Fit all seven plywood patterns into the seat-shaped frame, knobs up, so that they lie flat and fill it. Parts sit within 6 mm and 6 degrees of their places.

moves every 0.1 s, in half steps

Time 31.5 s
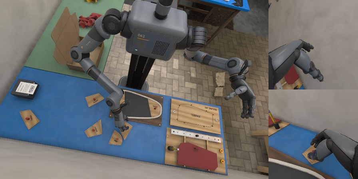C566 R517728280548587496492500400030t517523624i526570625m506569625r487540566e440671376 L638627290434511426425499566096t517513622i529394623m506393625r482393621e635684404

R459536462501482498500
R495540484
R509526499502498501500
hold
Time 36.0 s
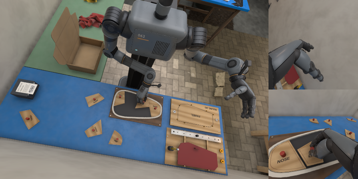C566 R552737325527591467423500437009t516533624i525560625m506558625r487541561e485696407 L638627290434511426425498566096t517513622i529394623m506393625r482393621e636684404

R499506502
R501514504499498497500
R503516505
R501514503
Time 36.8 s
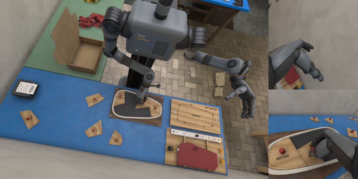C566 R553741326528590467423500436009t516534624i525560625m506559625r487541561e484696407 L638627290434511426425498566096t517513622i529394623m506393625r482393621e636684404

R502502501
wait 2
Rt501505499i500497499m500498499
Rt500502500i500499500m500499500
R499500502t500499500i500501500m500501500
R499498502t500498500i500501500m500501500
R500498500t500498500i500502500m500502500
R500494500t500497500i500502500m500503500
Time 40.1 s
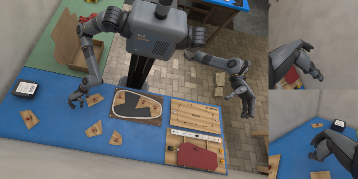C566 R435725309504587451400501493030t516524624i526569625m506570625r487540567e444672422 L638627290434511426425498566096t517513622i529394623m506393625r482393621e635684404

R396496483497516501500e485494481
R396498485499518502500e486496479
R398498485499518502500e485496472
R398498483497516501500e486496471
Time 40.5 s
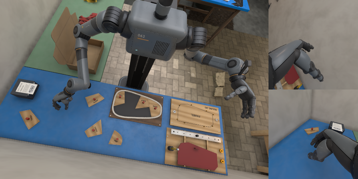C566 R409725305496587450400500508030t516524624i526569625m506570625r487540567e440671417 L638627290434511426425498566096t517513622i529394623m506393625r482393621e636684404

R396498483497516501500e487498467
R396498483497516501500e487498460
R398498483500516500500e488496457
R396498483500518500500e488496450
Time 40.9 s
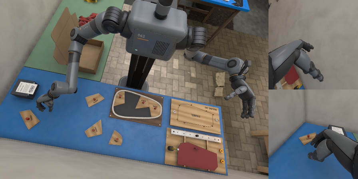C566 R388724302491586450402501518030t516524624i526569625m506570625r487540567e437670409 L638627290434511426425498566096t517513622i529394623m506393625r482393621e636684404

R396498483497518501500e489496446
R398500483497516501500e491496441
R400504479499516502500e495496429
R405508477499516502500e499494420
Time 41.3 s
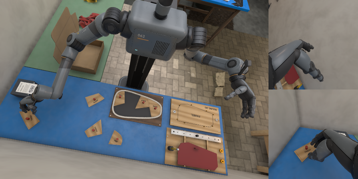C566 R362725298484585450405501532030t516524624i526569625m506570625r487540567e435669395 L638627290434511426425498566096t517513622i529394623m506393625r482393621e636684404

R425516477499512502500
R454522480499506502500
R481516488
hold
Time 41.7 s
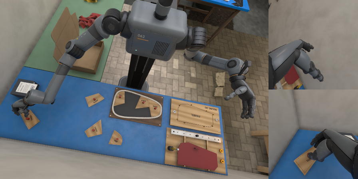C566 R353728294481585451407500536030t516524624i526569625m506570625r487540567e436668382 L638627289434511426425498566096t517513622i529394623m506393625r482393621e636684404

hold
hold
hold
hold
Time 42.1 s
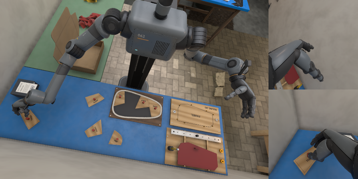C566 R353728295481585451407500536030t516524624i526569625m506570625r487540567e436668382 L638627290434511426425498566096t517513622i529394623m506393625r482393621e636684404

R502502501
R502502501
hold
hold
hold
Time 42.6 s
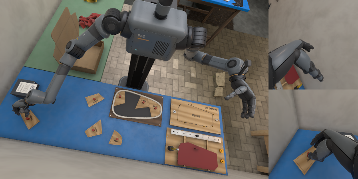C566 R353728295481585451407500536030t516524624i526569625m506570625r487540567e436669382 L638627290434511426425498566096t517513622i529394623m506393625r482393621e636684404

R500504500 L500504500
R500516500e500516500 L500518500e500518500
R500530500e498532499 L500532500e503534499
R500536500e500538500 L500534500e505538497
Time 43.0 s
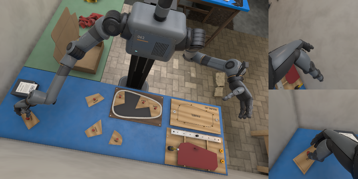C566 R353732295481585451407500536030t516524624i526569625m506570625r487540567e436672382 L638631290434511426425498566096t517513622i529394623m506393625r482393621e635688405

R500526500e500528500 L500526500e503528499
R500512500e500514500 Le500514500
Re500502500
hold
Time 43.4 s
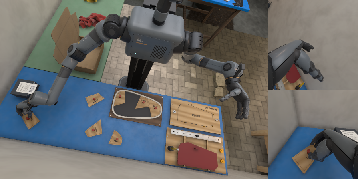C566 R353736295481585451407500536030t516524624i526569625m506570625r487540567e436676382 L638635290434511426425498566096t517513622i529394623m506393625r482393621e636692404

hold
hold
R495516494500502500500t501504500i500496500m500497500
R491528489t501506500i499494500m500495500
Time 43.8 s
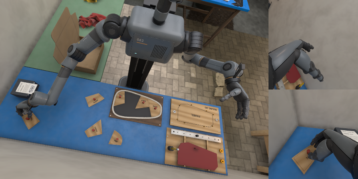C566 R352737295481585451407500537028t516524624i525569625m506569625r487540567e437676380 L638635290434511426425498566096t517513622i529394623m506393625r482393621e636692404

R491532482i499494500m500495500
R493532481t500505500i499494500m500495500
R496520486t500504500i499494500m500495500
R498508493t500505500i499493500m500495500
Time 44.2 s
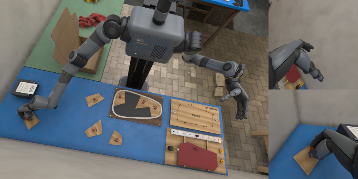C566 R351743291481585451407500537015t517531624i525561625m506563625r487540567e440676370 L638635289434511425425498566096t517513622i529394623m506393625r482393621e635692404

Rt500505500i499493500m500495500
Rt500500499i500496500m500495500
Rt500503499i500496498m500499499
R500502500t500507498i500496498m500499499r500501498
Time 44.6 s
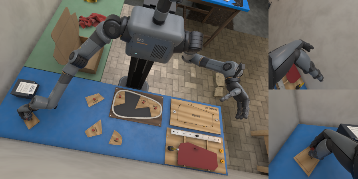C566 R351743291481585451407500537011t517531624i524557626m506558625r487540567e441676369 L638635290434511426425498566096t517513622i529394623m506393625r482393621e635692404

Rr500500497
hold
Rr500500497 L500500500
hold
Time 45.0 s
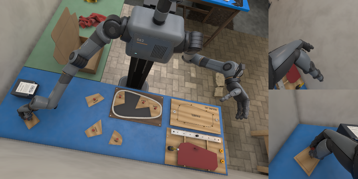C566 R351743291481585451407500537010t517532624i524557625m506559625r487540563e441676369 L638635290434511426425498566096t517513622i529394623m506393625r482393621e635692404

R500496500
R500474500t501506499r500501498
R502448501
R522428505500498500500
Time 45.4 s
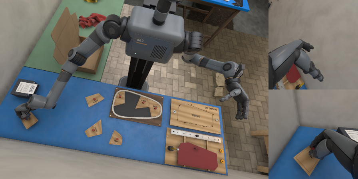C566 R351736291481585451407500537010t516533624i524557625m506560625r487541561e438676374 L638635289434511426425498566096t517513622i529394623m506393625r482393621e635692404

R546424506501494498500e471494575
R573444508503490499500e481498576
R594474508503488499500e495508570
R602490508500486500500e503512564
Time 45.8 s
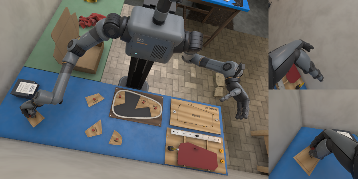C566 R369726292484585450405500530010t517533624i524557625m506560625r487541561e435676390 L638635290434511426425498566096t517513622i529394623m506393625r482393621e636692404

R604498509500486500500e506512556
R604500509503486499500e509510547
R606500510503486499500e510512541
R606500510501486498500e512510537
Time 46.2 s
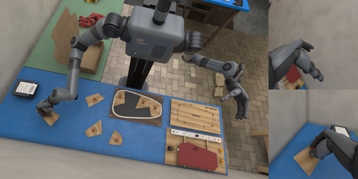C566 R389725294489586450402500521010t517533624i524557625m506560625r487541561e437678401 L638635290434511426425498566096t517513622i529394623m506393625r482393621e635692404

R604502509501486498500e511510531
R605500507501486498500e513510525
R605500507503486499500e514512521
R606500510503484499500e514512517
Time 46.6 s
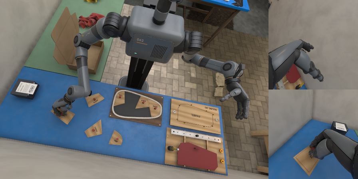C566 R415725295495587450400500509010t517533624i524557625m506560625r487541561e440681407 L638635290434511426425498566096t517513622i529394623m506393625r482393621e635691404

R604500509503486499500e514514515
R602498508500486500500t502506498m500497498e514514509
R604498509500486500500e515514505
R602500508503486499500e516516501
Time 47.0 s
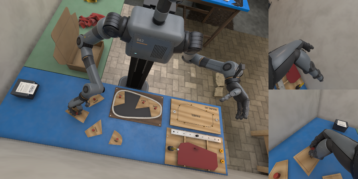C566 R438725297500587451400500499009t517533624i524557625m506559624r487541561e443684409 L638635290434511426425498566096t517513622i529394623m506393625r482393621e636692404

R602500508503486499500e518518495
R602498508502486501500e519518493
R602498508500486500500e522520490
R602498508501486498500m500499500e523520486
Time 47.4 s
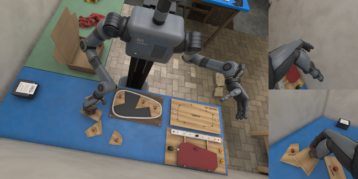C566 R462725299506587452401500488009t517533624i524557625m506559624r487541561e447688407 L638635290434511426425498566096t517513622i529394623m506393625r482393621e636692404

R602500508503486499500e527522481
R602500508502486501500e530522478
R604498509502486501500e532524477
R602498508503486499500e535524475
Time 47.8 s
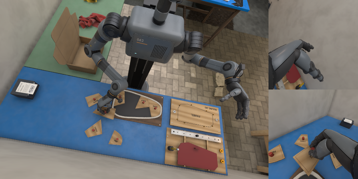C566 R485724300510588454402500478009t517533624i524557625m506559624r487541561e454693403 L638635290434511425425498566096t517513622i529394623m506393625r482393621e635692404

R602498508501486498500e538524472
R602500508500486500500e540522471
R602500508502486501500e544522467
R602498508503486499500e548520467
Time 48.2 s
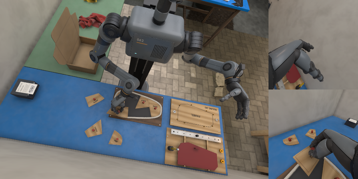C566 R508724302515589456405500468009t517533624i524557625m506559624r487541561e463698396 L638635290434511425425498566096t517513622i529394623m506393625r482393621e636692404

R602498508503486499500e549518469
R602498508502486501500e554516468
R602500508502486501500e556512469
R604502509503486499500e558510470
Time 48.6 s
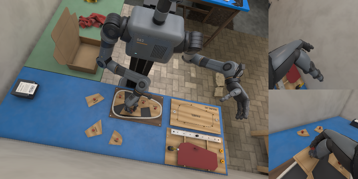C566 R528724303518589458409500459009t517533624i524557625m506559624r487541561e475702388 L638635290434511425425498566096t517513622i529394623m506393625r482393621e635692404

R600508508501486498500e557508472
R592526507500488500500e550506480
R577546507502490501500t500505499e541502488
R544554505e520500496
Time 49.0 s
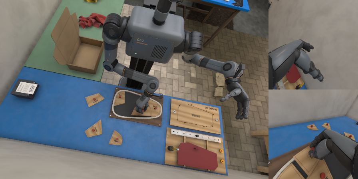C566 R550731305521590461413500451009t517533624i524557625m506559624r487541561e487703383 L638635290434511425425498566096t517513622i529394623m506393625r482393621e636692404

R514550502501496498500
R498530499
hold
hold
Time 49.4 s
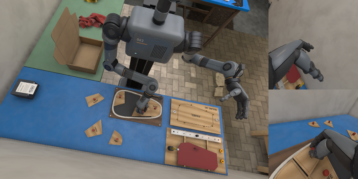C566 R550737305522590461413500450009t517533624i524557625m506560624r487541561e487703383 L638635290434511426425498566096t517513622i529394623m506393625r482393621e635692404

hold
hold
hold
hold
R498498499
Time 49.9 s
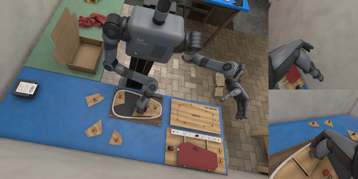C566 R550737305522590462413500450009t517533624i524557625m506560624r487541561e487703383 L638635290434511426425498566096t517513622i529394623m506393625r482393621e635692404

hold
R500498500
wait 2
R501508496499502502500
R504514493501504503500
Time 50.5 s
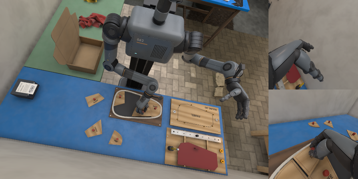C566 R550737304522590461413500450009t517533624i524557625m506560624r487541561e487703383 L638635290434511426425498566096t517513622i529394623m506393625r482393621e635692404

R504516495
R501516498500502500500
R500512500
R500506500
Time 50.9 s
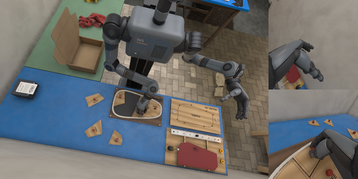C566 R551740304520590461412499452009t517533624i524557625m506560624r487541561e489703383 L638635290434511426425498566096t517513622i529394623m506393625r482393621e635692404

R502504501
R503502499
R503502499
hold
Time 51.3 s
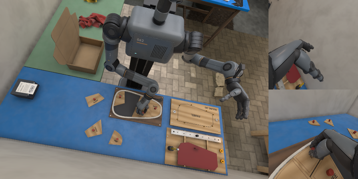C566 R551741303521590461412499452009t517533624i524557625m506560624r487541561e489703383 L638635290434511426425498566096t517513622i529394623m506393625r482393621e635692404

hold
Rt501505499i500498499
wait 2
Rt501502500i500499500m500499500
Rt500499500i500499500m500499500
R500498500i500501500m500501500
Rt500498500i500502500m500502500
R500498500t500498500i500503500m500503500
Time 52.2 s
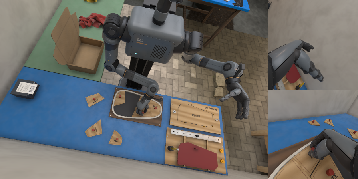C566 R551741303521590461412499452013t517531624i525559625m506561625r487541561e489703383 L638635290434511426425498566096t517513622i529394623m506393625r482393621e635692404

R500494500t500497500i500503500m500503500
R498476499t500492500i501510500m500508500r500499502
R494454500t500494500i501510500r500499504
R471440493r500499504e479498494
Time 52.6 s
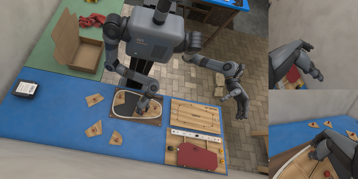C566 R550734303521590461412500452028t517524624i525568625m506569625r487540564e489703383 L638635290434511426425498566096t517513622i529394623m506393625r482393621e635692404

R444442485500498500500r500500503
R420460480r500500502
R407482475498498499500
R401494474496496499500r500500501e421486518
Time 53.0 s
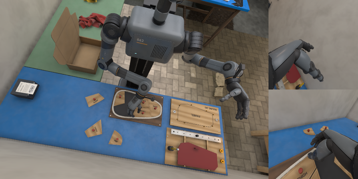C566 R532726299522589461413500450030t517524624i526570625m506570625r487540566e477702385 L638635290434511426425498566096t517513622i529394623m506393625r482393621e635692404

R401500474e421480518
R401500474498498499500e428476522
R403500474498498499500e434474526
R403500476498498499500e435472526
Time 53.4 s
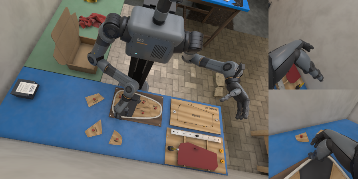C566 R513726294524589461414500449030t517524624i526570625m506570625r487540566e461697389 L638635290434511426425498566096t517513622i529394623m506393625r482393621e635692404

R401500474498498499500e438468525
R401500474498496499500e442466524
R401500474e445464523
R403500476498498499500e450462520
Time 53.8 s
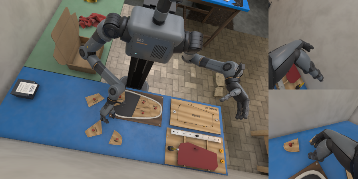C566 R488726288525588460416500446030t517524624i526570625m506570625r487540566e448689395 L638635290434511426425498566096t517513622i529394623m506393625r482393621e635692404

R403500474499498497500e454462519
R403502474499498497500e460462515
R404504472498498499500e465464512
R408516467498498499500e474472502
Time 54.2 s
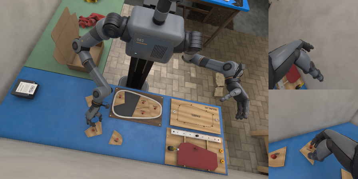C566 R467727282528587460417501444030t517524624i526570625m506570625r487540566e439681398 L638635290434511426425498566096t517513622i529394623m506393625r482393621e635692404

R419528463498498499500e483484493
R454536467e500500485
R488538477
R502524488
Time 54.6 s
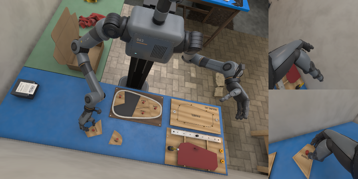C566 R458735276529587460417501444030t517524624i526570625m506570625r487540566e438680395 L638635289434511426425498566096t517513622i529394623m506393625r482393621e635691404

R503508497
hold
hold
R504516493t500504500i500496500m500497500
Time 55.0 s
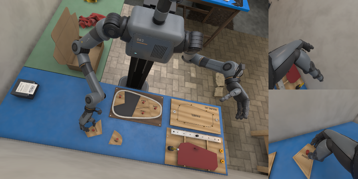C566 R458736276528587459417501444030t517524624i526570625m506570625r487540566e439681395 L638635290434511426425498566096t517513622i529394623m506393625r482393621e635691404

R510532486498500499500t500506500i499493500m500495500
R514536483t500506500m500495500
R513532485t500506500i499493500m500495500
R507520490t500506500i499493500m500495500
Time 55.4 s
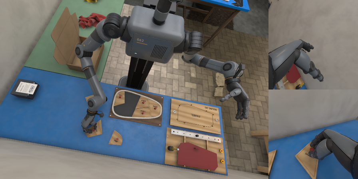C566 R461743272529587459417501444015t517531624i525562625m506563625r487540566e443685392 L638635289434511426425498566096t517513622i529394623m506393625r482393621e635691404

R501510496t500505500i499493500m500495500
Ri499493500m500495500
Rt500500499i500498499m500495500
Rt500504499i500495498m500499499
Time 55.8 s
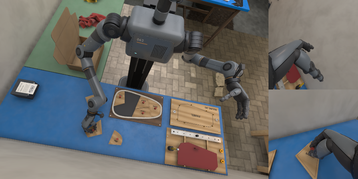C566 R461744272528586459417500444011t516531624i524558626m506558625r487540566e444686391 L638635290434511426425498566096t517513622i529394623m506393625r482393621e635691404

Rt501509498i500494498m500499499r500500499
Rr500500497
Rt501508498
R500500500m500498499r500500497
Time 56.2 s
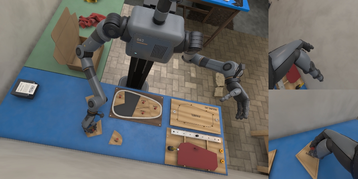C566 R461744272528587459417500444009t516533624i524558626m506559625r487540563e444686391 L638635290434511426425498566096t517513622i529394623m506393625r482393621e635691404

hold
R500496500r500501498
R500476500
R502450501500498500500e477480499
R514432509502494501500e470472503
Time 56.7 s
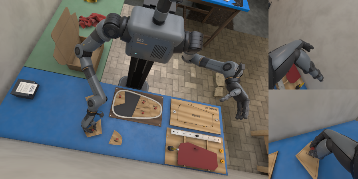C566 R461738272529586459417500444009t516533624i524558626m506559624r487541562e442684391 L638635289434511426425498566096t517513622i529394623m506393625r482393621e635692404

R528426519501488503500e470470510
R551444532501478503500e474472517
R568468544502470501500
R575484548502468501500
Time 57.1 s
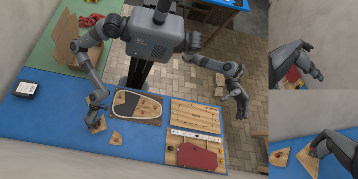C566 R472726279533587465427500432009t516533624i524558626m506559624r487541561e436678395 L638635290434511426425498566096t517513622i529394623m506393625r482393621e636692404

R577492549501466503500
R577496549503466503500
R576496546503466503500e488486505
R580498548502466501500e489486501
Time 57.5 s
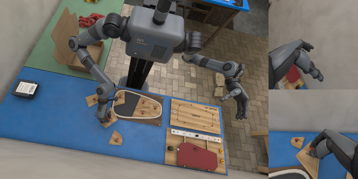C566 R490725290539589476447500415009t516533624i524558626m506559624r487541561e434676398 L638635290434511426425498566096t517513622i529394623m506393625r482393621e636692404

R578496547502466501500
R577494549501466503500
R577496549501466503500
R580500548501466503500
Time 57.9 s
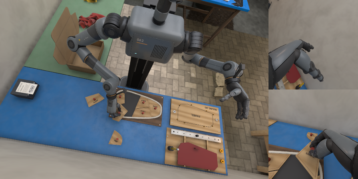C566 R507724300542590487471500404009t516533624i524558626m506559624r487541561e434675397 L638635290434511426425498566096t517513622i529394623m506393625r482393621e636692404

R578508547501468503500
R569528542501470503500
R556546534499476502500e516518490
R533552521500486500500
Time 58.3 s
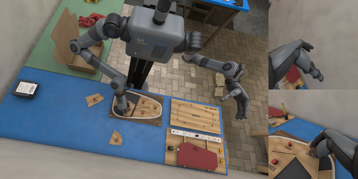C566 R521729309542591496490500400009t516533624i524558626m506559624r487541561e437678395 L638635290434511426425498566096t517513622i529394623m506393625r482393621e636692404

R510548507
R499528502
hold
hold
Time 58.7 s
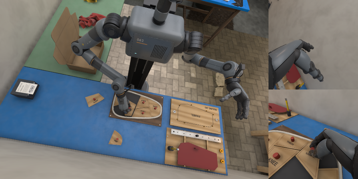C566 R524737311542591498494500400009t516533624i524558626m506559624r487541561e438681396 L638635290434511426425498566096t517513622i529394623m506393625r482393621e635692404

hold
R499504497501500490500
R499508496503502482500
R499508497502502488500
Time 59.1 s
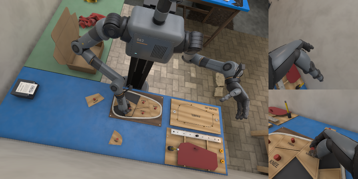C566 R524738310549587499494502400009t516533624i524558626m506559624r487541561e438680397 L638635290434511426425498566096t517513622i529394623m506393625r482393621e635692404

R500508500
R500512500
R500514500
R500512500
